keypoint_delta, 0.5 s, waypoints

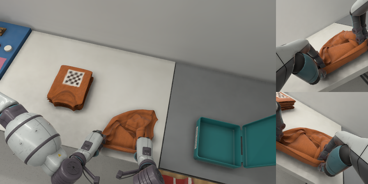R 71 947 210, -8 99 13, 18 -11 98, 0, tips 19 47 153, 31 67 155, 6 65 154. L -102 954 236, 17 96 20, -24 24 -94, 0, tips 23 -53 150, 29 -72 154, 6 -69 153. Base. Camera 986, 6 88 47, 100 -7 0

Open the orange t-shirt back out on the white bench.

R499499494496501480502498510t504494500i499510499m500510500 L500500501500500499500500499t501483493i500516494m500503498 B500500500
